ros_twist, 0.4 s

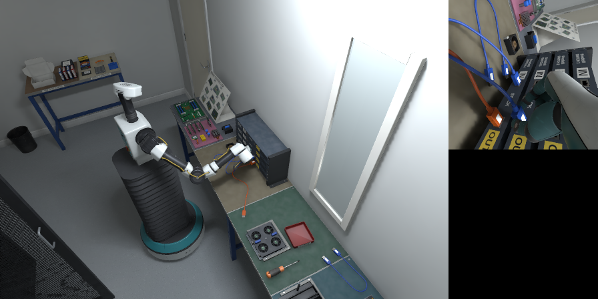R 581 -386 134, 59 -1 -81, 6 100 3, 8, tips 15 29 125, 15 61 126, 7 45 63, -10 42 56, -22 42 51. Base. Camera -241 -1477 1564, 36 62 -70, 83 -55 -6

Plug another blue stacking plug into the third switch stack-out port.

twist: {linear: {x: 0.008, y: -0.003, z: -0.001}, angular: {x: 0.00, y: 0.00, z: 0.00}}
gripper: {position: 0.000}
thumb: {thumb_x: 0.004, thumb_y: 0.034, thumb_z: -0.018}
index: {index_x: 0.008, index_y: -0.037, index_z: -0.021}
middle: {middle_x: 0.000, middle_y: 0.000, middle_z: 0.000}
ring: {ring_x: 0.000, ring_y: 0.000, ring_z: 0.000}
little: {little_x: 0.000, little_y: 0.000, little_z: 0.000}
cmd_vel: {linear: {x: 0.000, y: 0.000}, angular: {z: 0.000}}
